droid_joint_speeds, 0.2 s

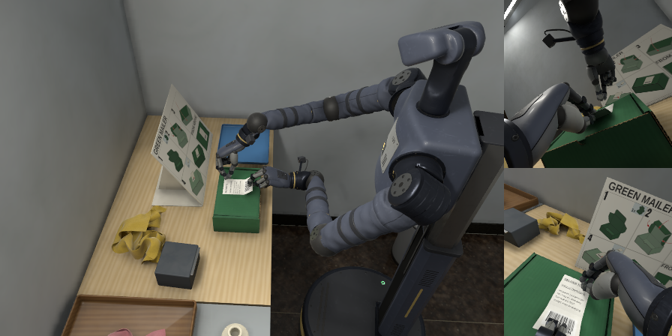R joints 45 27 -51 85 46 -56 37, 620 -72 920, -8 34 -94, 98 20 -1, 0, tips 15 41 124, 24 50 125, 6 50 125, -9 41 60, -21 40 55. L joints 32 -4 -85 73 -59 -95 104, 528 -71 906, 80 17 -58, -54 -22 -81, 0, tips 14 -39 124, 23 -49 125, 6 -51 125, -11 -43 56, -22 -42 51. Torso joints 776. Base. Camera 296 906 1949, 17 -70 -69, -97 -24 1

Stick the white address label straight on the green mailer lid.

[-0.03, -0.15, -0.16, -0.13, -0.24, 0.15, 0.18, 1.00, 0.000, 0.000, 0.000, 0.000, 0.000, 0.000, 0.000, 0.000, 0.000, 0.000, 0.000, 0.000, 0.000, 0.000, 0.000, -0.01, 0.00, 0.00, -0.02, 0.00, 0.01, 0.02, 1.00, 0.000, 0.000, 0.000, 0.000, 0.000, 0.000, 0.000, 0.000, 0.000, 0.000, 0.000, 0.000, 0.000, 0.000, 0.000, 0.001, 0.000, 0.000, 0.00]
